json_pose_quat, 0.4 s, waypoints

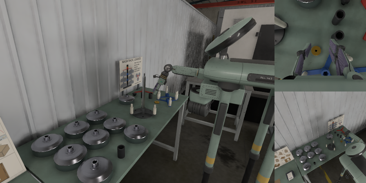R 651 -271 101, 37 15 -92, 38 -92 1, 56. Base. Camera 116 951 568, 48 -81 -33, -85 -52 2
{"arm": {"position": [0.651, -0.271, 0.101], "rotation": [0.037, -0.960, -0.190, -0.202], "gripper": 0.056}, "base": [0.000, 0.000, 0.000]}

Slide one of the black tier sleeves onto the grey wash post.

{"arm": {"position": [0.675, -0.283, 0.113], "rotation": [-0.029, -0.941, 0.133, -0.309]}}
